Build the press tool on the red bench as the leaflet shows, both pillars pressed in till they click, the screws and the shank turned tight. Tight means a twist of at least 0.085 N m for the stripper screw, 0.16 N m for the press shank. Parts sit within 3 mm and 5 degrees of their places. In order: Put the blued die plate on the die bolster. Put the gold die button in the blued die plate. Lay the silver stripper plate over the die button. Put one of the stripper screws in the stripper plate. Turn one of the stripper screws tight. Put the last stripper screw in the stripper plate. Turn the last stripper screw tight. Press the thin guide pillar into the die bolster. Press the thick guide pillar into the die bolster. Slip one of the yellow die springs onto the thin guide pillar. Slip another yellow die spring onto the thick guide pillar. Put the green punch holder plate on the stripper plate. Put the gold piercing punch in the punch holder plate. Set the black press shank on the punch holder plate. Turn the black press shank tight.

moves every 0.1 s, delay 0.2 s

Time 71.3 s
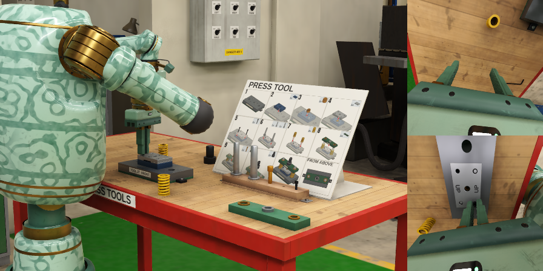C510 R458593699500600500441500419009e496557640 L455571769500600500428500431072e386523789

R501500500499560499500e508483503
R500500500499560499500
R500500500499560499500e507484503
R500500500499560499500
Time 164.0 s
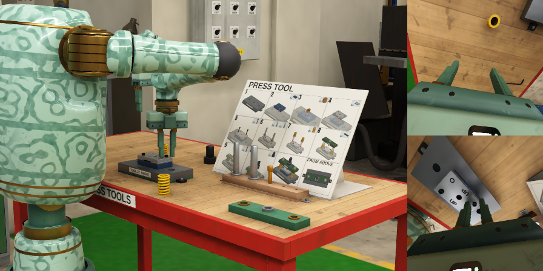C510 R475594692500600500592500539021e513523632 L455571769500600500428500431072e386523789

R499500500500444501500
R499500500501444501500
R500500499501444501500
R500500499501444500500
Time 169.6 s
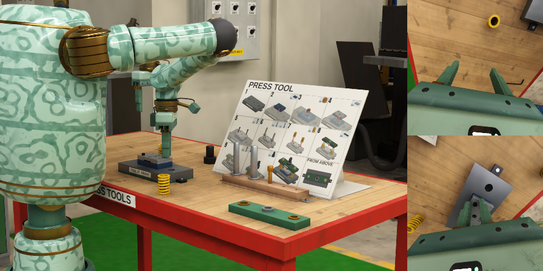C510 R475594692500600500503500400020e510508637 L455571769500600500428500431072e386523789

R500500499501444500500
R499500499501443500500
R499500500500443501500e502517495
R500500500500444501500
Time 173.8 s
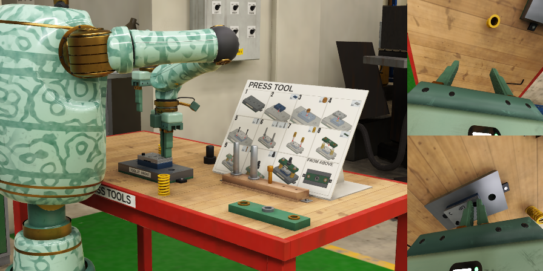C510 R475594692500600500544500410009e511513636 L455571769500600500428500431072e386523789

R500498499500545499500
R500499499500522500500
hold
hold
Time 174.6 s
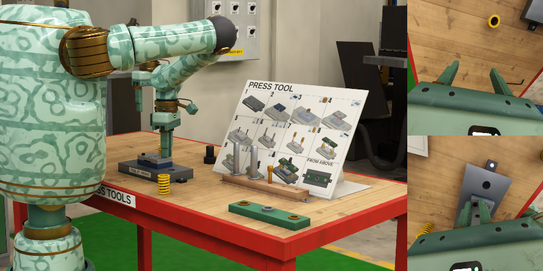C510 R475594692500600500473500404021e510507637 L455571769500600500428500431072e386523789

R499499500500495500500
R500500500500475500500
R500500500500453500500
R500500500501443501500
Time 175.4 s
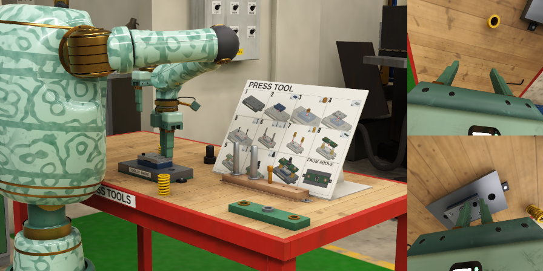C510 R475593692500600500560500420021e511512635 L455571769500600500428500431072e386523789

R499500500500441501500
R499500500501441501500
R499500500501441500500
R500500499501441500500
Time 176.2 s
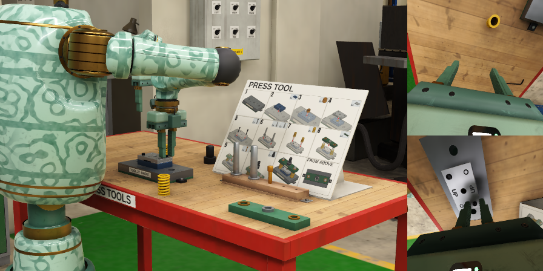C510 R475594692499600500565500576021e512526631 L455571769500600500428500431072e386523789

R499500499500441500500
R500500499501441501500e498516496
R500500500501441501500
R500500500501441500500
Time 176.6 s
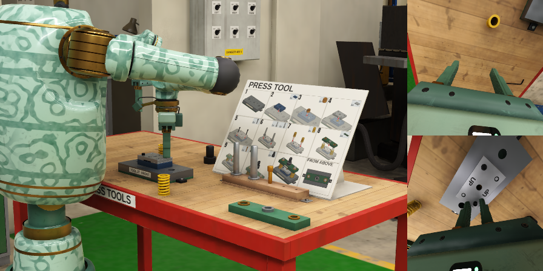C510 R475594692500600500481500598021e512531630 L455571769500600500428500431072e386523789

R499500500501440500500
R499499500501441501500e496516497
R500500499501441501500
R500500499501441501500
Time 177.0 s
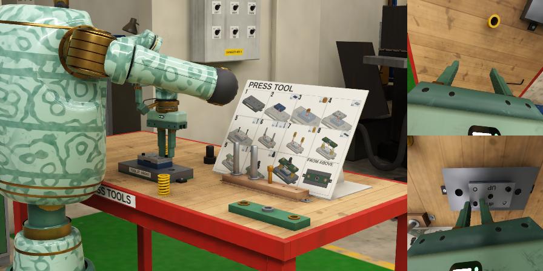C510 R475594692500600500411500546021e511537629 L455571769500600500428500431072e386523789

R500500500501441500500
R500500500501441500500e494516499
R499500500501445501500
R499500499500466500500
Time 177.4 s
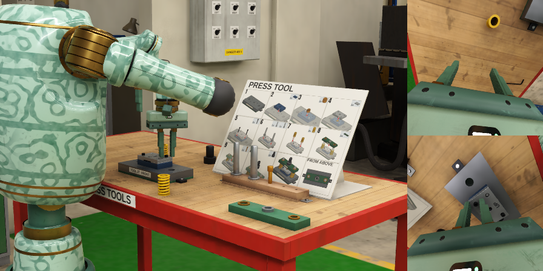C510 R475594692500600500408500460021e509544628 L455571769500600500428500431072e386523789

R500500499500488500500
R500499500500498500500
hold
R499500500500500500480
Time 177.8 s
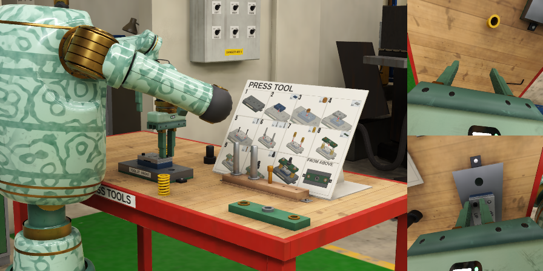C510 R475594692500600500432500426021e507548628 L455571769500600500428500431072e386523789

hold
hold
R500499500
R500499500500505500500
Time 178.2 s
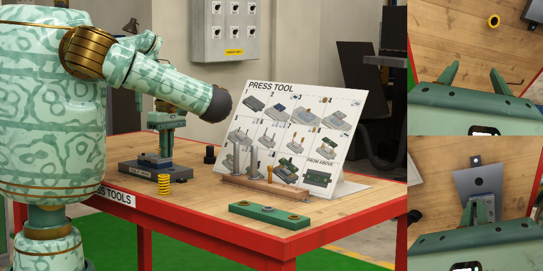C510 R475594692500600500433500426009e507548628 L455571769500600500428500431072e386523789

R500499500500525499500
R500499500499547499500
R500500500499558499500e505488501
R501500500500559499500
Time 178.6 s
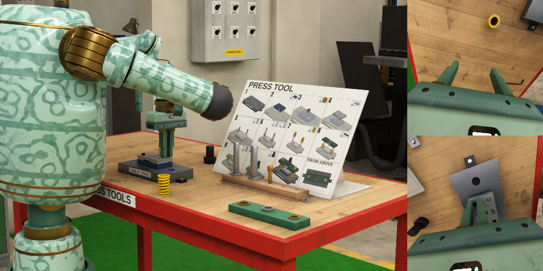C510 R475594692500600500416500446009e508546628 L455571769500600500428500431072e386523789

R501500500500559499500
R501500500499560499500
R501500500499560499500e503487502
R501500500499560499500
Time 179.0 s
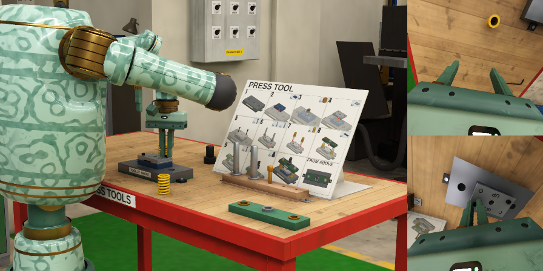C510 R475594692499600500405499531009e510541629 L455571769500600500428500431072e386523789

R501500499499560499500
R500499499499559499500
R500499499499559499500e502487503
R500499499499559499500
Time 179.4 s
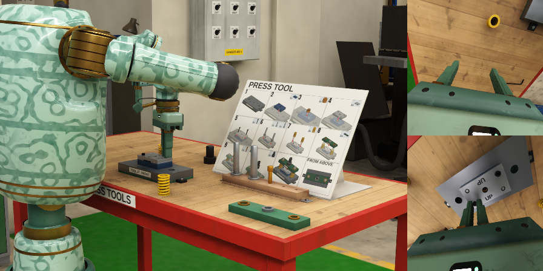C510 R475594693499600500465499594009e511534629 L455571769500600500428500431072e386523789

R499499500499560499500
R499500500499560499500
R499500501499560500500
R500500501499559500500e500489503
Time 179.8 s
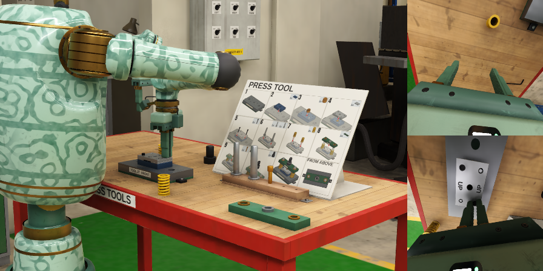C510 R475594692500600500551500586009e512528631 L455571769500600500428500431072e386523789

R501500500499559499500
R501500500500560499500
R501500500500560499500
R501500500499559499500
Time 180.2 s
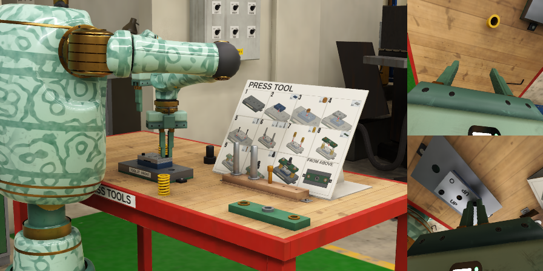C510 R475594692500600500599500514009e512522633 L455571769500600500428500431072e386523789

R501500500499560499500e498487506
R501500500499560499500
R501500499500560499500
R500500499499560499500
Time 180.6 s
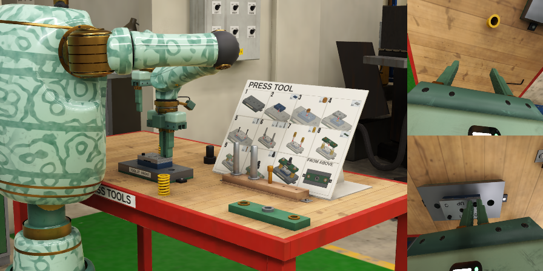C510 R475594693500600500573500432009e512516635 L455571769500600500428500431072e386523789

R500499499499559499500e497486505
R500499500499556499500
R500499500500535499500
R500499500500512500500
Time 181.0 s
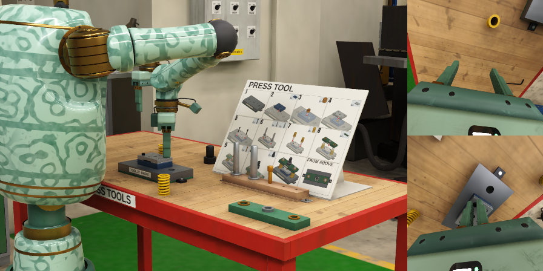C510 R475594692500600500493500400009e511509637 L455571769500600500428500431072e386523789

R500499500500502500500
hold
hold
R499500501500499500511
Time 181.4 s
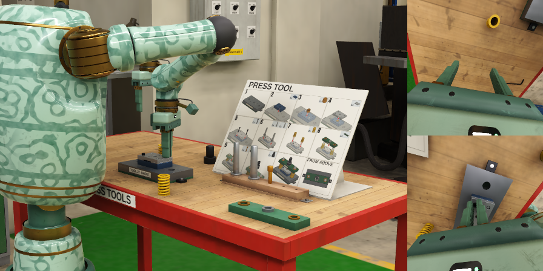C510 R475594692500600500473500404009e510507638 L455571769500600500428500431072e386524789

hold
R500500500500500500500
hold
R500500499500497500500
R500500499500478500500
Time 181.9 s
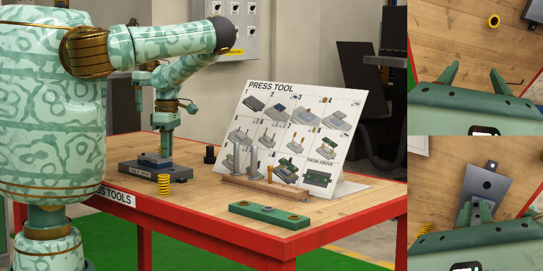C510 R475594693500600500473500404020e510507638 L455571769500600500428500431072e386524789

R499500500501458500500
R499500500501449501500
R499500499500448501500
R500500499500448501500
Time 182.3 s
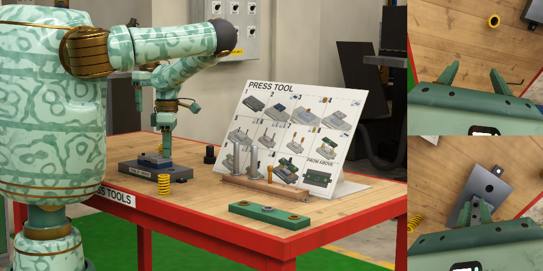C510 R475594693500600500505500400020e511509637 L455571769500600500428500431072e386524789

R499500500501448501500
R499500500501448500500e502516495
R500500499501448500500
R500500499500447501500
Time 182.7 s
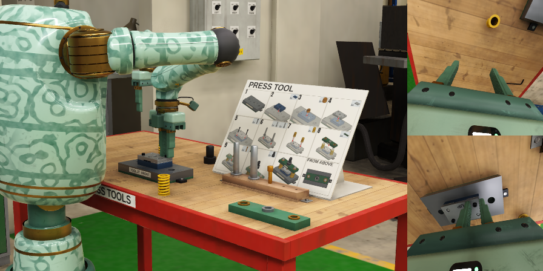C510 R475594693500600500574500433020e512515635 L455571769500600500428500431072e386524789

R500500500500447501500
R500500500501448500500
R500500500501448500500
R499500499500448501500
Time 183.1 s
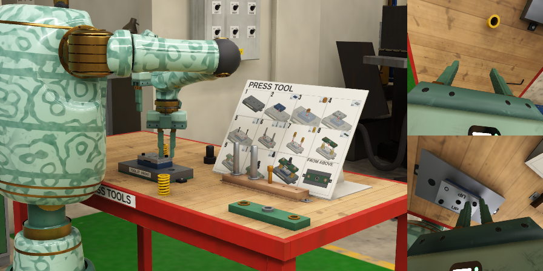C510 R475594692500600500600500505020e512521633 L455571769500600500428500431072e386523789

R499500500500452501500
R500500500501470500500
R500500500501489500500
hold
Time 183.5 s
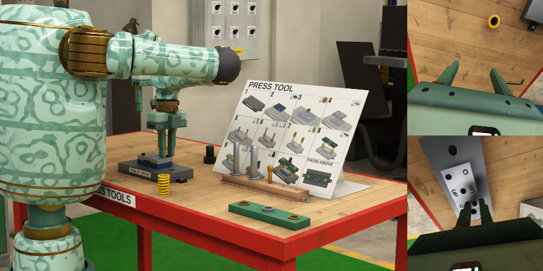C510 R475594692500600500568501573020e512526632 L455571769500600500428500431072e386523789

hold
hold
R499500500500501500480
hold
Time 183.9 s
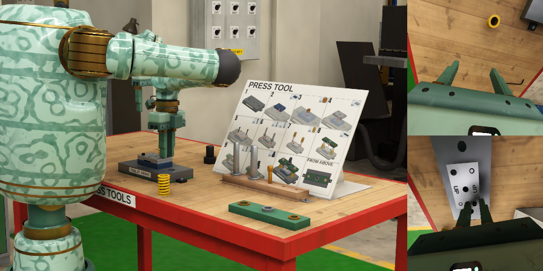C510 R475594692500600500561500579020e512526631 L455571769500600500428500431072e386523789

hold
hold
R500500500500504500500e500503499
R500500500500524499500e500498501
R500500500500546499500
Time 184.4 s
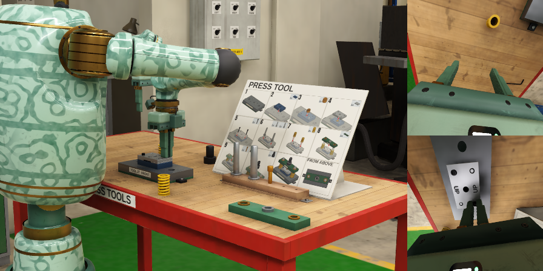C510 R475594692500600500561500579009e512526631 L455571769500600500428500431072e386523789

R500500500499556499500
R500500500499558500500
R500499500499559499500
R500499500499559499500e499487504
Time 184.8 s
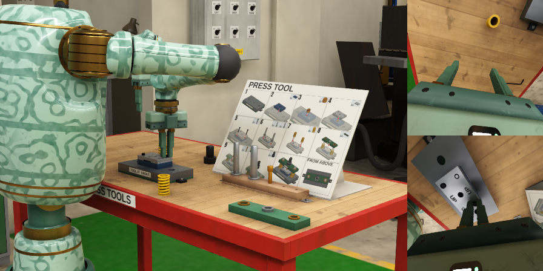C510 R475594692500600500594500534009e512523632 L455571769500600500428500431072e386523789

R500499500500558499500
R500499500500558499500
R500499500500558499500
R499499500499554499500
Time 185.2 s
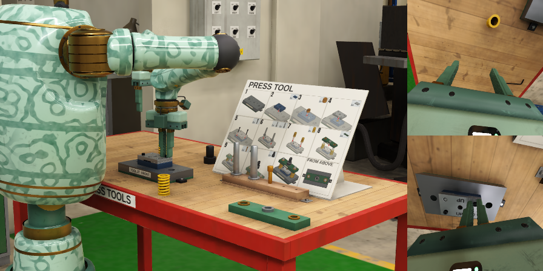C510 R475594692500600500587500450009e512517634 L455571769500600500428500431072e386523789

R499499499499534500500
R499499500500513500500
hold
hold
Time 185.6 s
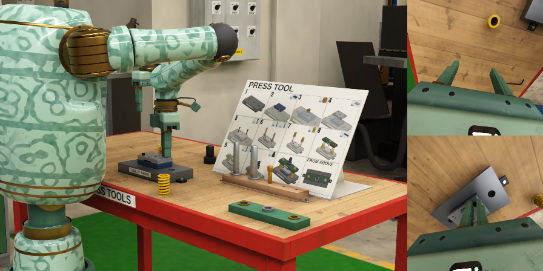C510 R475594692500600499532499405009e511511637 L455571769500600500428500431072e386523789

R500499500500504500500
R500499500500507500500
R500499500500506500500
R500499500500504500500
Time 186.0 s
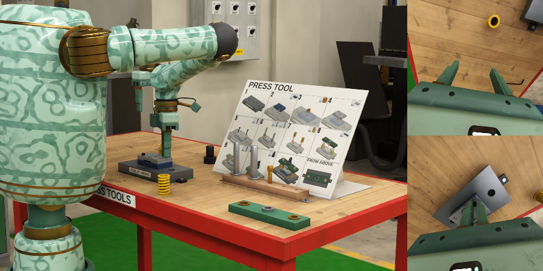C510 R475594692500600500527500404009e511511637 L455571769500600500428500431072e386523789

hold
hold
R499499500500504499500e501502499
R499499500500507499500e500501500
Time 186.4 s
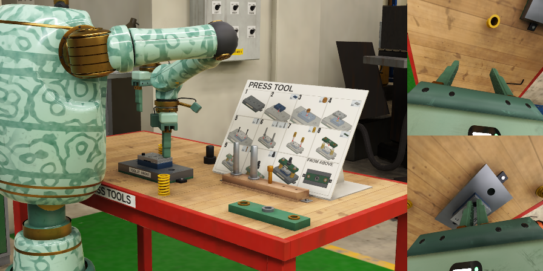C510 R475594692500600500521500402009e511510637 L455571769500600500428500431072e386523789

R499499500500506500500
R500499500500504500500
hold
hold
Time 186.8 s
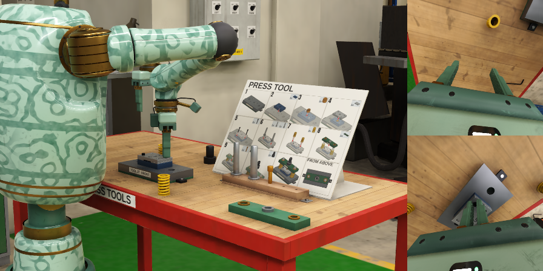C510 R475594692500600500515499401009e511510637 L455571769500600500428500431072e386523789

R500499500500504500500
R500499500500508500500
R499499500500507500500
R499499500500504500500
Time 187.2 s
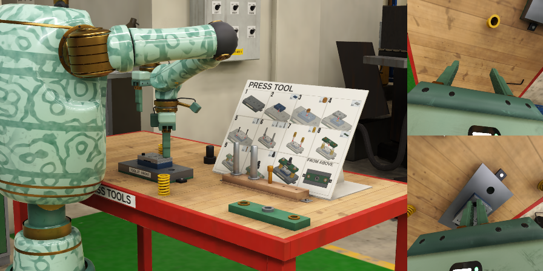C510 R475594692500600499511499401009e511510637 L455571769500600500428500431072e386523789

hold
hold
R499499500501504500500
R499499500501507500500
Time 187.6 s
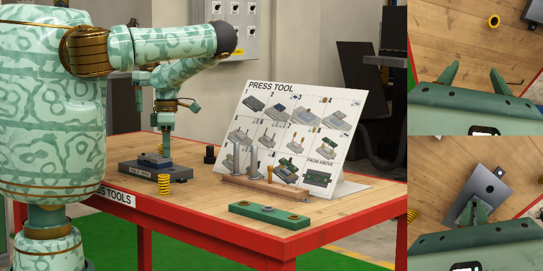C510 R475594692500600499504499400009e510510637 L455571769500600500428500431072e386523789

R500499500500506500500
R500499500500504500500
hold
hold
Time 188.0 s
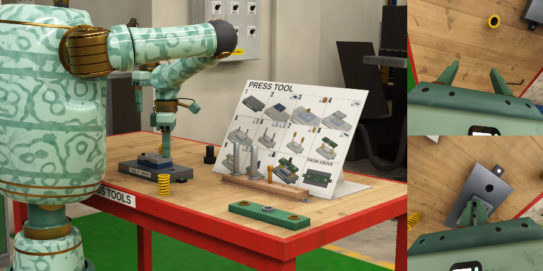C510 R475594692500600500497500400009e510509637 L455571769500600500428500431072e386523789

R500499500500500500531
hold
hold
hold
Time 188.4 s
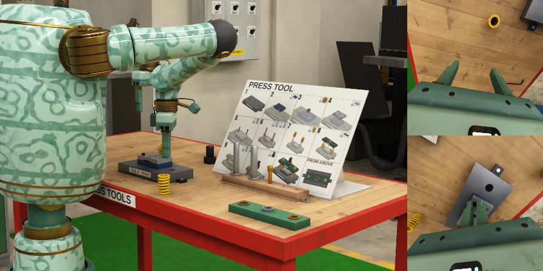C510 R475594692500600500495500400011e510509637 L455571769500600500428500431072e386523789

R499498499
R499490499
R502481499500497500500
R513479494500481500500
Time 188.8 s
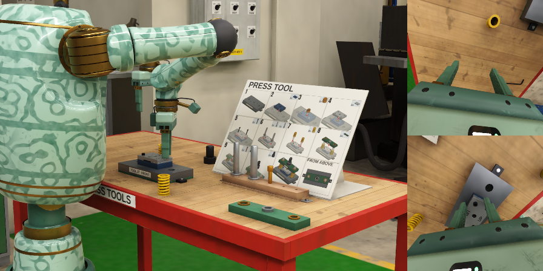C510 R475593692500600500495500400040e510509637 L455571769500600500428500431072e386523789

R526480488500463500500
R533484484500454501500
R535487483500451501500
R536489483500450501500
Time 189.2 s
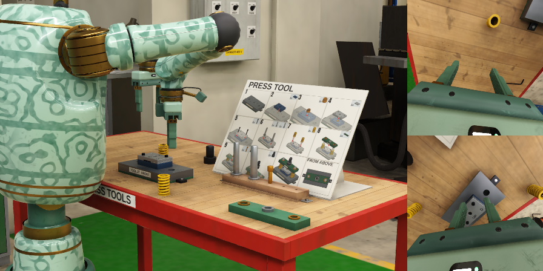C510 R481585690500600500524500403040e513505630 L455571769500600500428500431072e386523789

R536489484501449500500
R535490483501449500500e505516469
R536490483500449500500
R536491484500449500500
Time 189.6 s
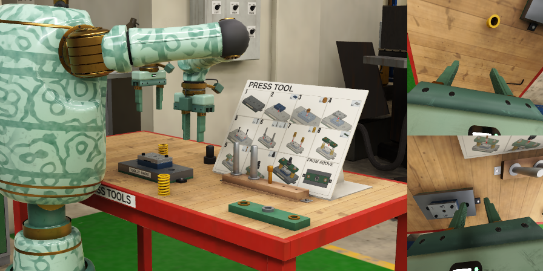C510 R496580683500600501583500445040e517509615 L455571769500600500428500431072e386523789

R535490484501450500500
R534491484501451500500
R532491485500455500500
R526493488500464500500
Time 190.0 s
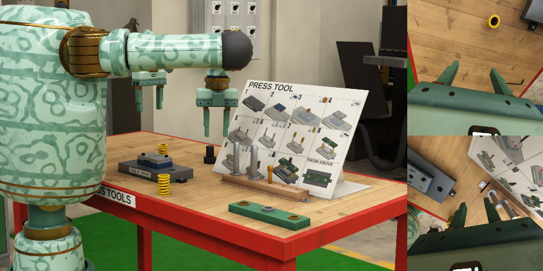C510 R512575676500600500598500518040e518515603 L455571769500600500428500431072e386524789

R518495492500474499500
R509498496500486499500
hold
hold
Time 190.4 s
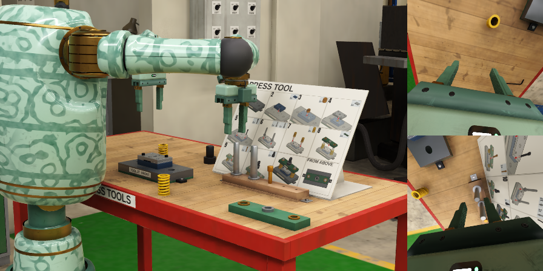C510 R524572670500600500575500566040e517518598 L455571769500600500428500431072e386524789

R499499500
R499501500
R499512501
R500524503
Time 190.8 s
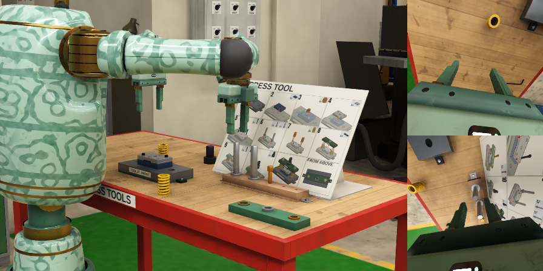C510 R525572670500600500572500569040e517519598 L455571769500600500428500431072e386524789

R500531502
R500533500
R499533499
R499532500
